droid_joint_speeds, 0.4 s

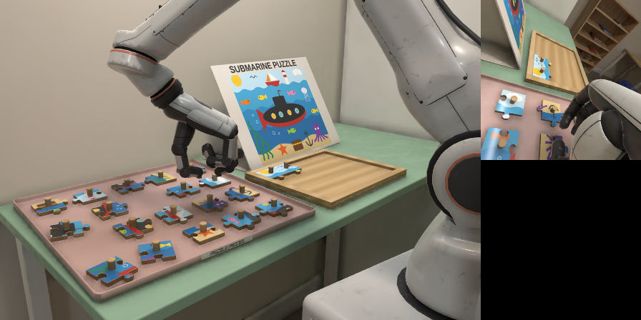R joints -26 27 94 -60 104 110, 561 111 61, 2 -1 -100, -30 -95 0, 10, tips 25 44 154, 25 89 157, 9 62 105, -14 57 94, -31 55 85. Torso joints 372. Base. Camera -204 538 374, 80 -53 -30, -55 -83 -1

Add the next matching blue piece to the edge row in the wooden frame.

[-0.16, 0.41, -0.58, 0.23, 0.68, 0.48, 0.92, 0.000, 0.000, 0.000, 0.000, 0.000, 0.000, 0.000, 0.000, 0.000, 0.000, 0.000, 0.000, 0.000, 0.000, 0.000, 0.000, 0.000, 0.000, 0.000]
